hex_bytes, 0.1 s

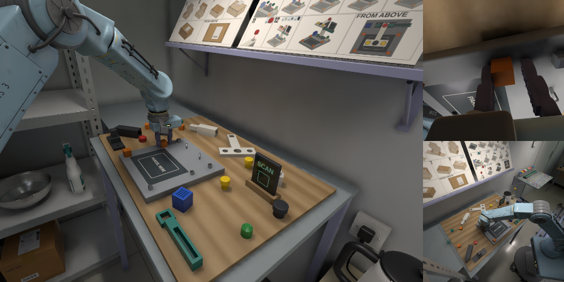R -164 342 656, 0 100 0, 81 0 59, 31. Camera 392, 2 44 90, 100 -5 0

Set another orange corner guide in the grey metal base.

8087E280180080080091A
